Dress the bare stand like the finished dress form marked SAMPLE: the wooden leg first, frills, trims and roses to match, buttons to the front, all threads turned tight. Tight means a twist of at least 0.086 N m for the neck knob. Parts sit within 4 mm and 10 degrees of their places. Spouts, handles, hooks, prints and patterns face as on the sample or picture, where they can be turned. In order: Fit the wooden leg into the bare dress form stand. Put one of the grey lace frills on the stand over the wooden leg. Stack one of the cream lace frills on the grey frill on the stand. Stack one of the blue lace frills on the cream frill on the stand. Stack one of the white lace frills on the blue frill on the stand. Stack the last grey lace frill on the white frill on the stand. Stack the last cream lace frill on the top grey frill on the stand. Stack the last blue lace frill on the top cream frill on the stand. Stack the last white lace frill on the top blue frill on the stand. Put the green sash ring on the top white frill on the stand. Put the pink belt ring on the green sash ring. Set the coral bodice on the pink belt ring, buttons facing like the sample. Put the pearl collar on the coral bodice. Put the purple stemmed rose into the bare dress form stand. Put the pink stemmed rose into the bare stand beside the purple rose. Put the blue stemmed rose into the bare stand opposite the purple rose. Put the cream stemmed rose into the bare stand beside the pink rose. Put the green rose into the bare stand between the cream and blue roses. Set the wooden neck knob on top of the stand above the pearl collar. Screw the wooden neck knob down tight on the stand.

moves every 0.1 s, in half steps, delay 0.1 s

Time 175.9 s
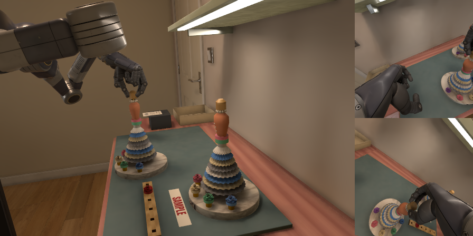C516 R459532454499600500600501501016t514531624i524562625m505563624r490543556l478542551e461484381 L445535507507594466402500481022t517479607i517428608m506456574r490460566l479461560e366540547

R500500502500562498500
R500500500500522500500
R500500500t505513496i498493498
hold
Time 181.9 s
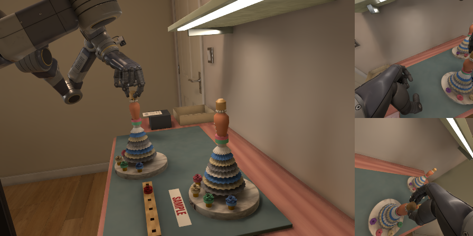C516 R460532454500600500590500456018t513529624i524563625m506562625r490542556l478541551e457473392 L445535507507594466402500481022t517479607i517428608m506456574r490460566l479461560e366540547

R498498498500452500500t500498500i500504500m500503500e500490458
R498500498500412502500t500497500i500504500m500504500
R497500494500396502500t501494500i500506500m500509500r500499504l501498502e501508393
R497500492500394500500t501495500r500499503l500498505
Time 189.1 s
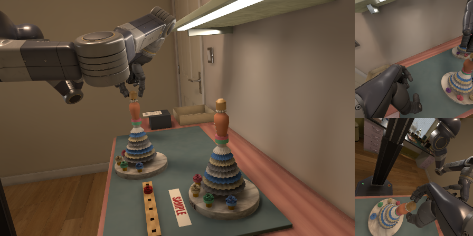C516 R460531454499600500406499534034t515522625i524571625m506571625r490541566l479539560e462501378 L446535508507594466402500480022t517479607i517428608m506456574r490460566l479461560e366540548

Rt500506500i500495500m500495500
Rt500506500i500493500m500495500
Rt500505500i500494500m500495500
Rt500505500i500494500m500499500
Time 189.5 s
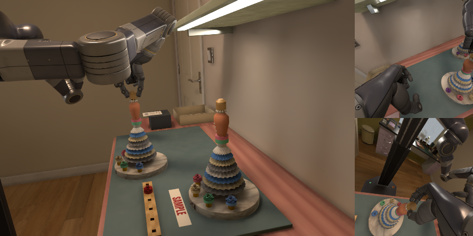C516 R460531454500600500403500526020t515529625i524564626m506565626r490541566l479539560e462501382 L445535507507594466402500481022t517479607i517428608m506456574r490460566l479461560e366540548

Rt500503499i500497499m500498499
R500500498500502500500t501508497i499495498m500496498r500500498l500500499
R500500498500534500500t501511497i499493498m500494498r500500497l500500497e500498470
R500500498500578500500l501500497
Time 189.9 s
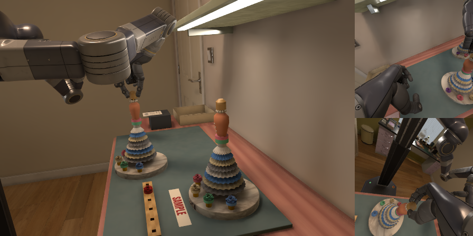C516 R460532454500600500405500530018t515531624i524563626m507563625r490541565l479539559e462500382 L445535508507594466402500481022t517479607i517428608m506456574r490460566l479461560e366540548

R497498496502602500500t500511497i498492498r500500497l501500497e488508403
R497498496502610500500t500512496i498492497m499495498r499500497l501500497
R500498498500608500500t501514496i498491497m499494498
R500498498500606500500r500500497l500500498e475460423
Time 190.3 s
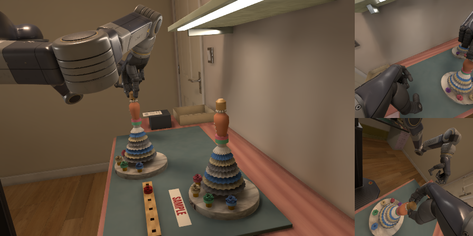C516 R460532453500600499452500588017t515531624i524563626m506563625r490540561l480539555e459501363 L445535507507594466402500481022t517479607i517428608m506456574r490460566l479461560e366540548

R498498498502600498500l500500498e476432441
R498498498502590498500r500501497l500500498e479422463
R498498498502586500500l500501498
R498498500500584500500
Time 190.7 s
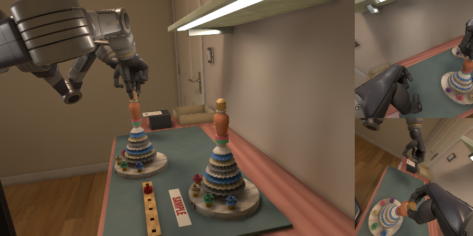C516 R460532453500600500523500597016t515531624i524563626m506562625r490541558l479539553e454489350 L445535507507594466402500481022t517479607i517428608m506456574r490460566l479461560e365540547

R500498500500582500500r500501498l500501499e509470533
R498498498500586500500e526516557
R500498498500598502500e530512585
R500498500500606502500r499501499l500501499
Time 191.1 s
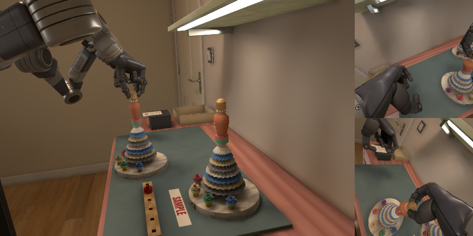C516 R460532454500600500577500564016t515531624i524562626m506562625r490542556l479540551e456482357 L445535507507594466402500480022t517479607i517428608m506456574r490460566l479461560e366540547

R500498500500610500500
R498498500500610498500e505474619
R498498498500610498500e491464610
R500498498498592500500e482456585
